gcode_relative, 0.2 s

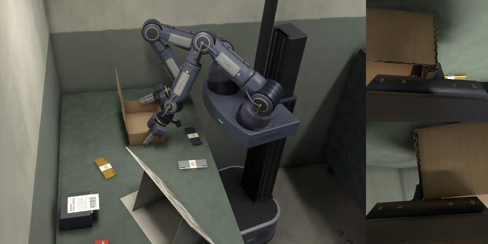R 435 -278 72, 92 -20 -35, 22 97 2, 8. L 501 -46 27, 54 -13 -83, 22 98 -1, 19. Base. Camera 977 1318 1307, -34 -70 -63, -91 41 4

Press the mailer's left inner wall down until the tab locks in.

T1 G91 G1 X0.0 Y0.0 Z0.0 A0.0 B0.0 C0.0 S4.7
T2 G91 G1 X-0.3 Y-0.1 Z-0.8 A1.1 B-0.1 C0.0 S13.3
